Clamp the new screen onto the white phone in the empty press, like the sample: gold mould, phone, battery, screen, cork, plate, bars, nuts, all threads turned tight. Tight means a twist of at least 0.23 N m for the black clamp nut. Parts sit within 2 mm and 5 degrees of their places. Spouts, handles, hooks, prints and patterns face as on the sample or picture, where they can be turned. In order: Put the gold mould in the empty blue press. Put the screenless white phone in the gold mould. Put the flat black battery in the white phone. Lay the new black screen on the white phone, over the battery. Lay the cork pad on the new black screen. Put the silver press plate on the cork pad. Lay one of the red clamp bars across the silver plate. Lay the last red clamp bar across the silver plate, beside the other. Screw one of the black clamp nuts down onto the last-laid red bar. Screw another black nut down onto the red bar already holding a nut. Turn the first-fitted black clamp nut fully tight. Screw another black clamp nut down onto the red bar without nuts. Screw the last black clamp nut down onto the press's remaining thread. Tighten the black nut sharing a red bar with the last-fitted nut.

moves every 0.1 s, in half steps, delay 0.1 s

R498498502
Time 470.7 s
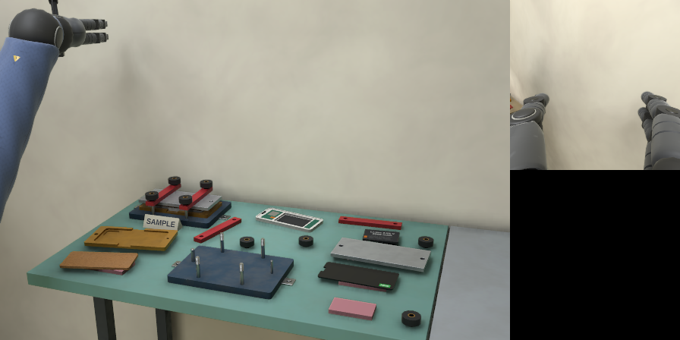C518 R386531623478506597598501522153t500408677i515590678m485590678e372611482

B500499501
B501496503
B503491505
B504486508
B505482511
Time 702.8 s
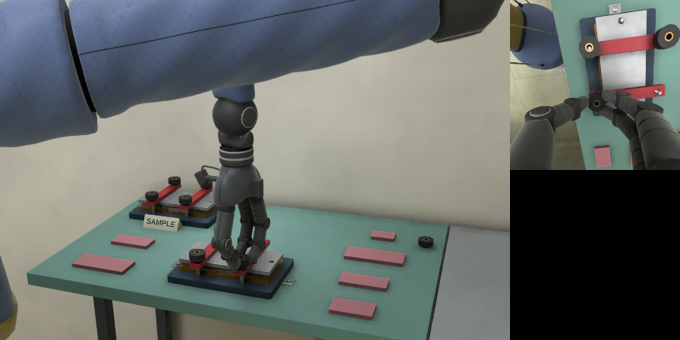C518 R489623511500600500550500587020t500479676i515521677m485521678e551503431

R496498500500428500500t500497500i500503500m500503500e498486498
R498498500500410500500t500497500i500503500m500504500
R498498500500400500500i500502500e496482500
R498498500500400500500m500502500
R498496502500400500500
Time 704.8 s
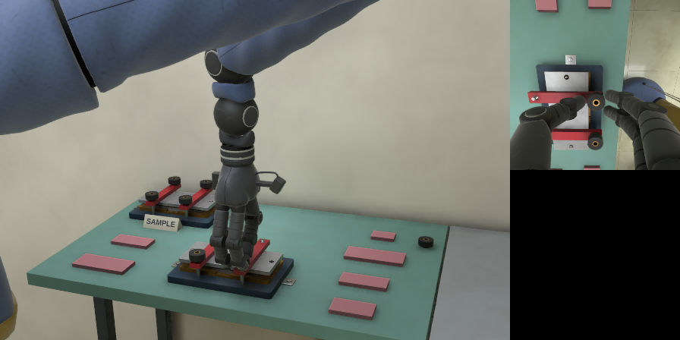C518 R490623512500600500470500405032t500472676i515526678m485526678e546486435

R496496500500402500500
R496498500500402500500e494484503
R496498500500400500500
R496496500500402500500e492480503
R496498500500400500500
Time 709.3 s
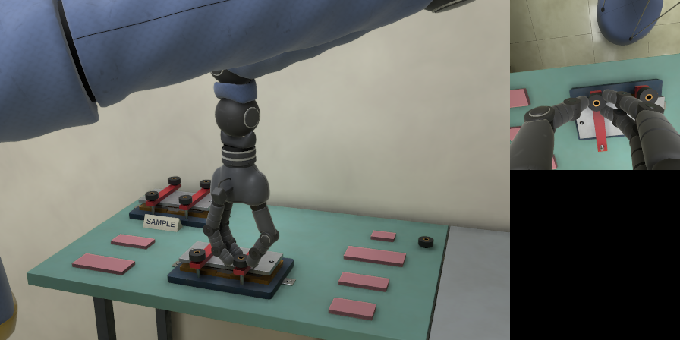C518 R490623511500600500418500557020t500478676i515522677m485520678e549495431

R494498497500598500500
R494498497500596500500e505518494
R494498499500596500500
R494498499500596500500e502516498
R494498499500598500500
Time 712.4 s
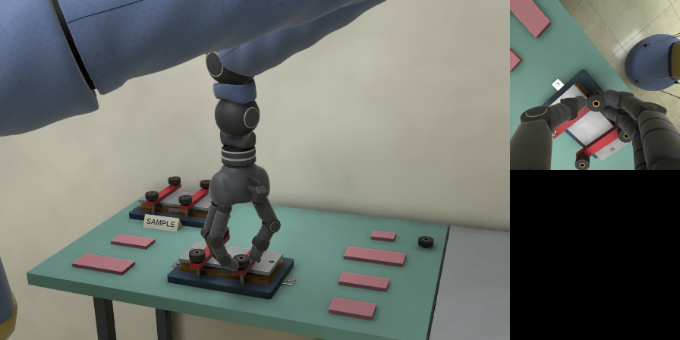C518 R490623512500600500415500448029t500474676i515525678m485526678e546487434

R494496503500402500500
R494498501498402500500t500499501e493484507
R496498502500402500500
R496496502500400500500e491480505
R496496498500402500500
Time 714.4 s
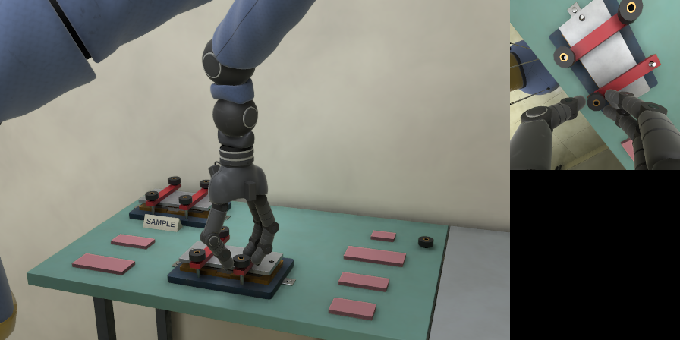C518 R489623511500600500584500554031t500472677i515526678m485526678e536467442

Rt500506500i500496500m500495500
R496496502
R496496502500508500500t500506500i500496500m500495500
R496496502500516500500t500501500i500495500m500495500
R496498502500538500500t500504498i500498499m500498499e522536486
R498498502500568500500t500509497i500495498m500494498e532556479
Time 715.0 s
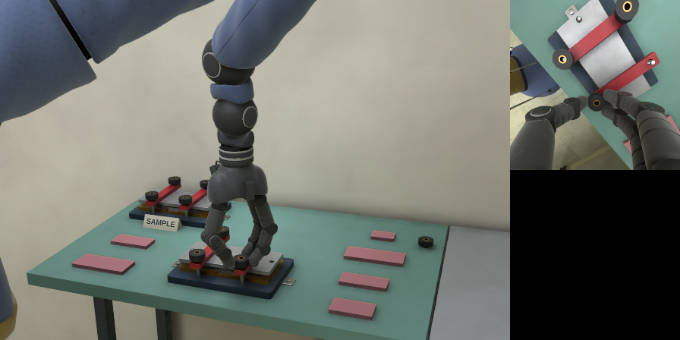C518 R489623511500600500586500551023t500477677i515523678m485522678e536467441

R498498502500590500500t500513495i500492497m500491497
R498498502500598498500t500513495i500491497m500491497
R498498502500600498500t500514495i500491497m500491497
R498498502500602500500e511524491
R498498502500602500500
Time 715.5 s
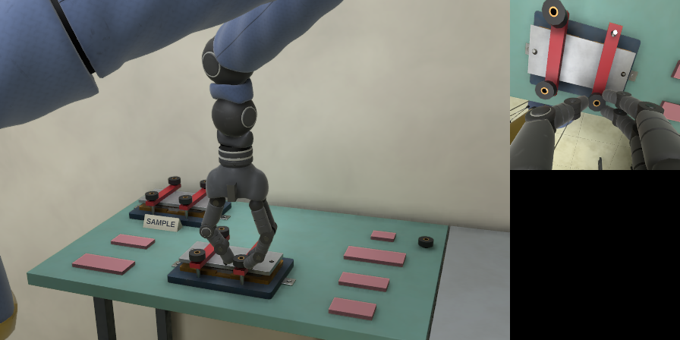C518 R489623512501600500597500474020t500478676i515522678m485521678e542477438

R500496502500602500500
R500498502500602500500e513524489
R500498500500600500500
R500496500500602498500
R498498500500600498500e509522493
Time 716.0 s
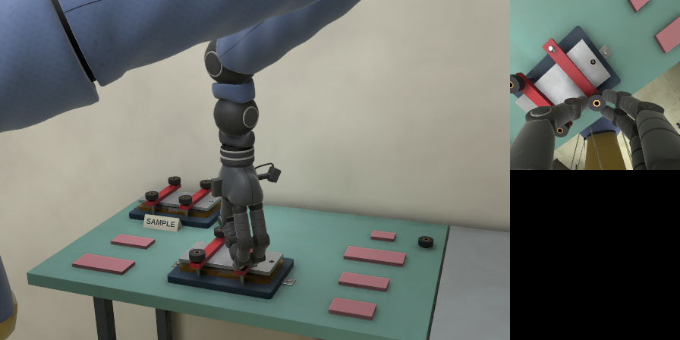C518 R490623512500600500537500407020t500479677i515522677m485521678e545483436

R498498498500600500500
R498498498500602500500e509522491
R498498498500602500500
R498498498500600500500
R498498498500600500500e509520489
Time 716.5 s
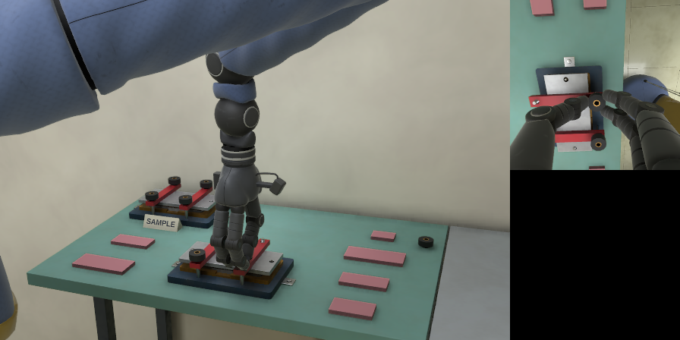C518 R490623512500600500448500415020t500479677i515522677m485521678e547488434

R496498498500598500500
R496498498500596498500e504512496
R496498498500592500500e500500498
R496498498500594500500
R494498497500594500500e505514494
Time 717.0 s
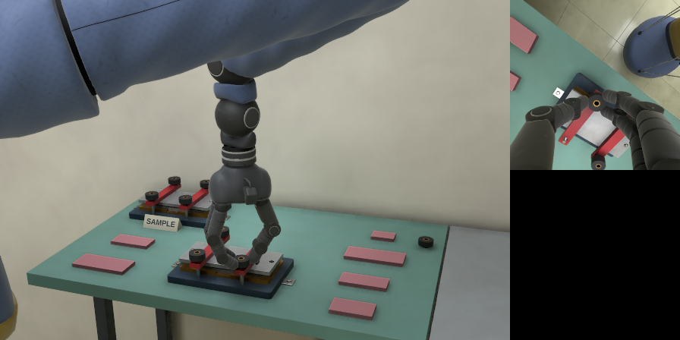C518 R491623512501600500402501478020t500479677i515522677m485520678e548491433

R494498497500596500500
R494498499500596500500e507518493
R494498499500596500500
R494498499500596500500
R494498499500596500500e507520493
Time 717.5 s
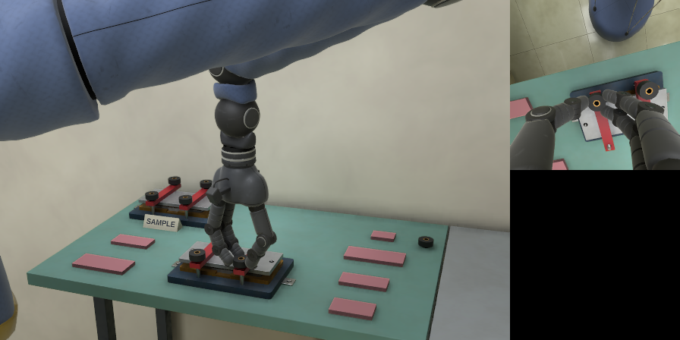C518 R490623511500600500426500568020t500479677i515522677m485521678e549494432

R494498499500596500500
R494498501500598500500e504518496
R494498501500598500500
R494498501500596500500e504520496
R494498501500594500500
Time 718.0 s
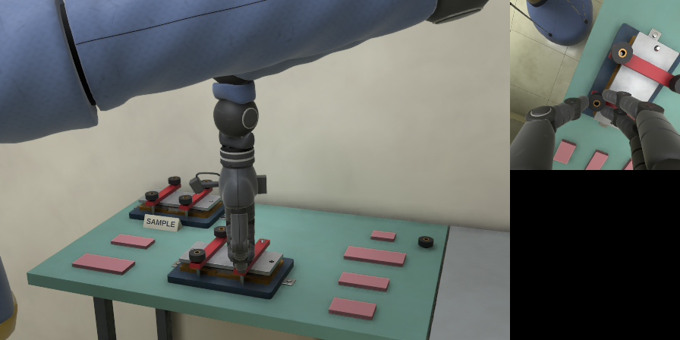C518 R490623511500600500506500600020t500479677i515522677m485521678e550499431

R494498501500566500500
R496498502
hold
R496498502500500498500
hold
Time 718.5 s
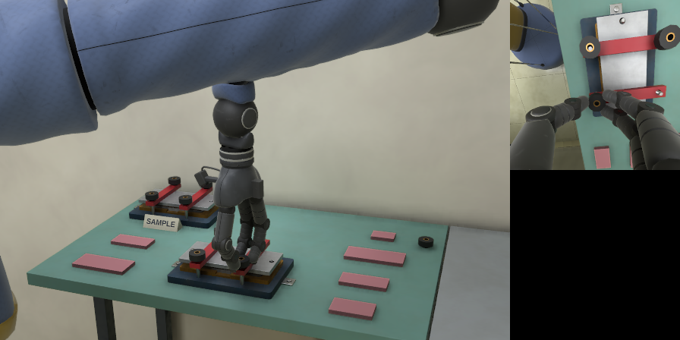C518 R489623511500600500550500586020t500479676i515522677m485521678e551502431

hold
R498498500500500500500
hold
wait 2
Rt500512496i500492498m500490497
R496498502500496500500t500506498i500496499m500495498e500492498
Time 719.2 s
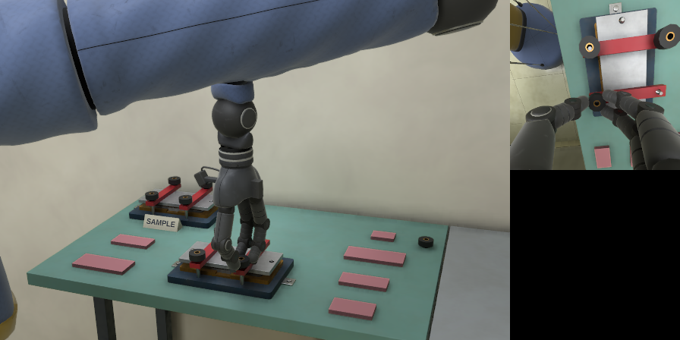C518 R489623511501600500551500586020t500479676i515522677m485521678e551502431

R496498502500490500500t500499500i500501500m500501500e496476502
R498498502500474500500t500498500i500502500m500502500e491466505
R498498500500454500500t500498500i500503500m500503500
R498496500500430500500t500497500i500504500m500504500e496482498
R500498498500410500500i500502500
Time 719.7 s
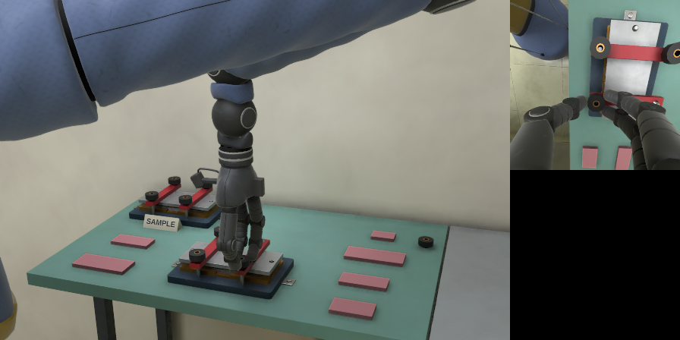C518 R489623511501600500528500596026t500476677i515524678m485523678e549496432

R500496500500400500500i500499500m500503500e496486500
R500498500500400500500t500498500i500499500m500501500
R500498500498404500500e496486504
R498498502498408500500i500501500
R498496504500406500500e502504496
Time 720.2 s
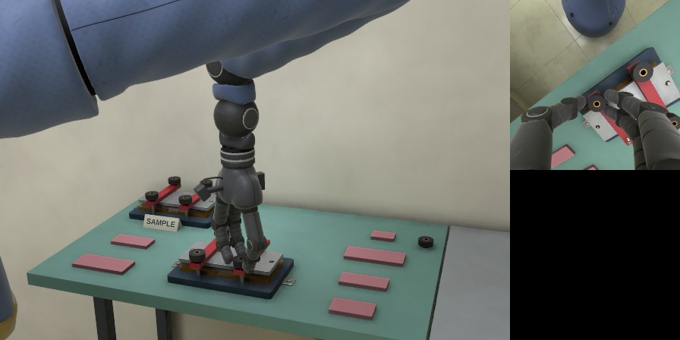C518 R490623511501600500443500582030t500473677i515525678m485526678e548491433

R500498502500402500500
R500498500500400500500e498494498
R498498502500400500500
R498496502500402500500e494484503
R498496504500400500500
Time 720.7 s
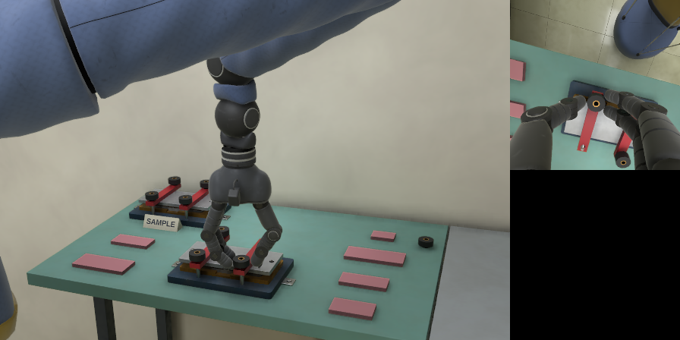C518 R490623511500600500400500507031t500473677i515526678m485526678e547489433

R496498502500412500500
R498498500500448500500e498494500
hold
hold
R496498500
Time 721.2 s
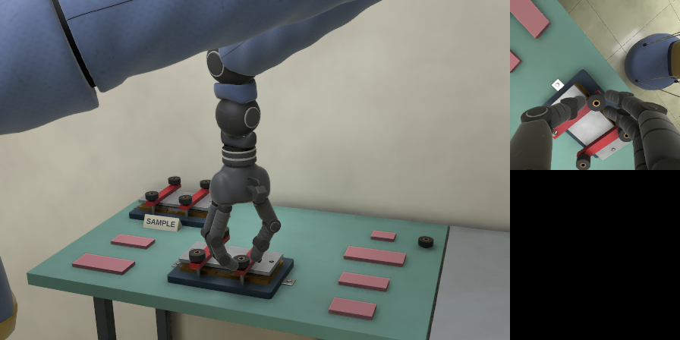C518 R490623512500600500409500458031t500473677i515526678m485526678e546486434

Rt500506500i500496500m500495500
R498498500
R500498500500504498500t500506500i500496500m500495500
R498498500500514500500t500500499i500496500m500495500
R496498500500530500500i500496500m500499500
R498498498500560500500t500505498i500499499m500498499e505514494
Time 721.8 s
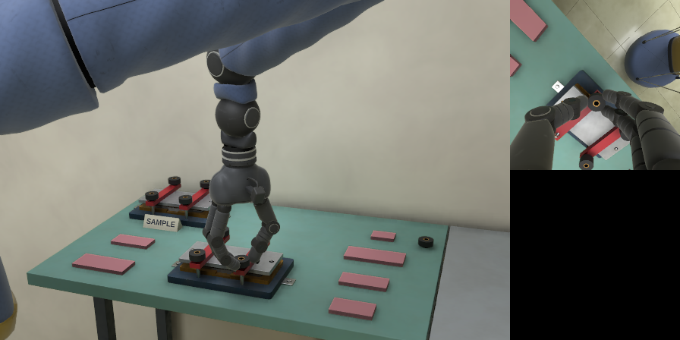C518 R490623512500600500407500464023t500476677i515521678m485522678e546486434

R498498498500586500500t500511497i500497499m500496498
R498498500500596500500t500514496i500494498m500492497e507518493
R496498500500598500500t500514495i500492497m500490497
R494496499500598498500i500491497
R496498500500600498500t500512496e506524497
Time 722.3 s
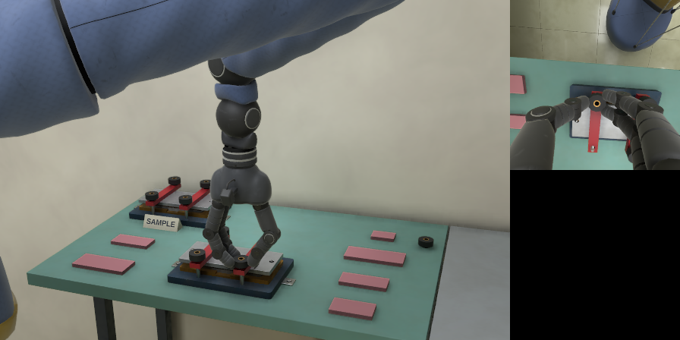C518 R491623511500600500406500533020t500479676i515521678m485521678e548490433

R496498500500600500500
R496496502500598500500e507518493
R496498502500598500500
R496498502500598500500e504520496
R496498502500598500500
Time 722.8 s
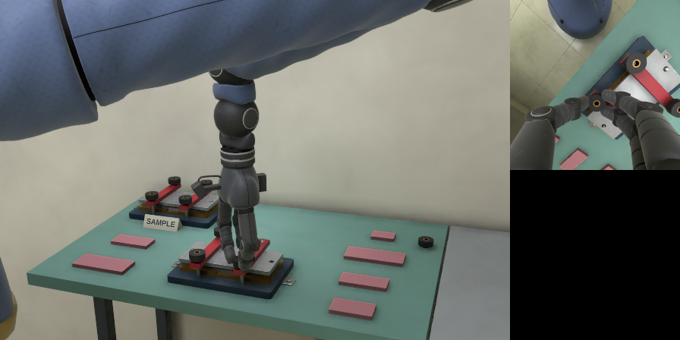C518 R490623511500600500477500597019t500479676i515520677m485521678e549495432

R498498502500598500500e505518494
R498498502500598498500
R498498502500580498500
R498498502502542500500
hold
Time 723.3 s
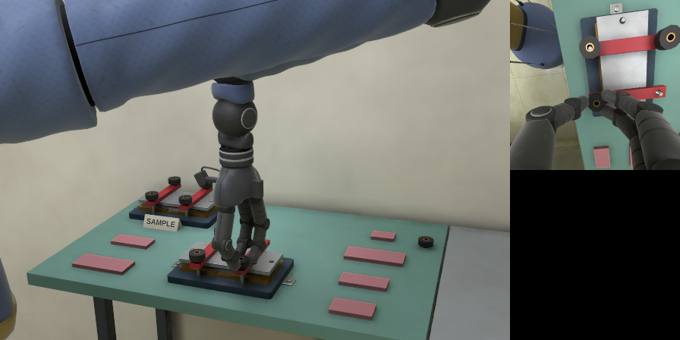C518 R489623511500600500554500584019t500479677i515520677m485521678e550499432

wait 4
Rt500510496i500494498m500493497
Rt500504499i500498499m500497499
Rt500499500i500501500m500501500
Rt500498500i500502500m500502500
Rt500497500i500503500m500503500
Rt500497500i500504500m500504500
Rt500488499i500512500m500511500
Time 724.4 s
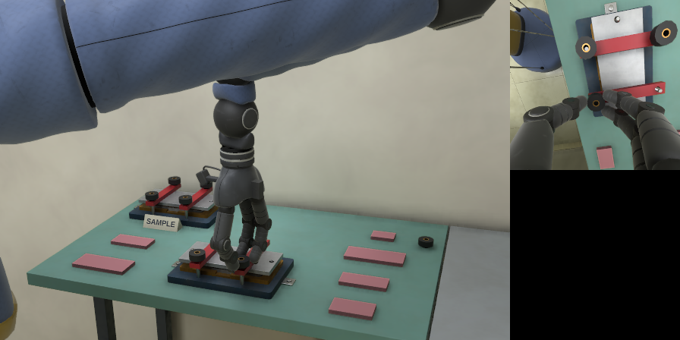C518 R490623511500600501555500584025t500476677i515522677m485523678e551500431

Rm500511500
Rt500492500m500508500
hold
hold
R498496500
hold
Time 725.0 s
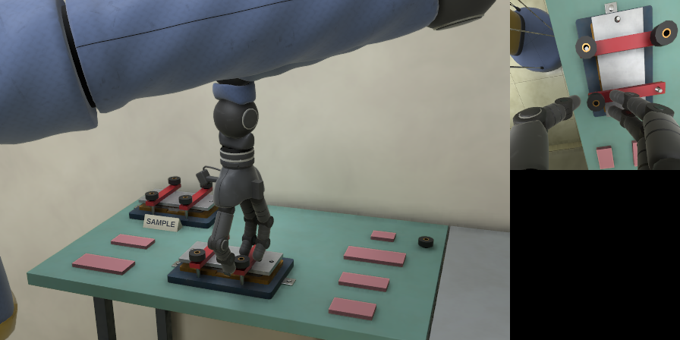C518 R490623511500600501555499584048t500464677i515534678m485535678e551500431

R498490500500494500500
R502480502498486500500i500500501e498482496
R515470510500472498500e497472492
R532464518500456498500e498472486
R555472526500442500500e500476480
